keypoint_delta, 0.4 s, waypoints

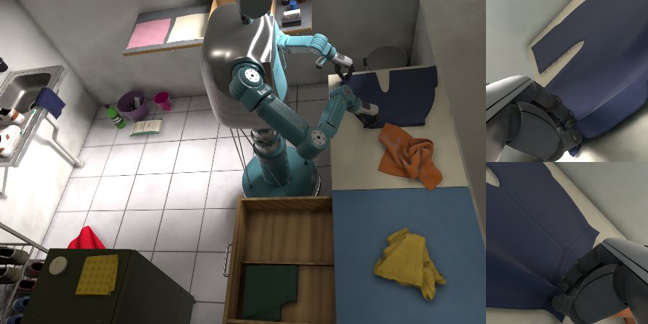R 228 1285 1042, 1 100 0, 100 0 -10, 1, tips 16 40 122, 20 56 124, 5 57 124. L 174 1286 1333, 0 100 -1, -100 1 10, 0, tips 17 -43 122, 22 -57 125, 4 -55 124. Base. Camera 2121, -19 79 58, 97 24 0

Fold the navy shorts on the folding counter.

R499503500504499500495499500t505535480i499475488m499487494 L499502499499499501499499501t504466480i497526487m500510495
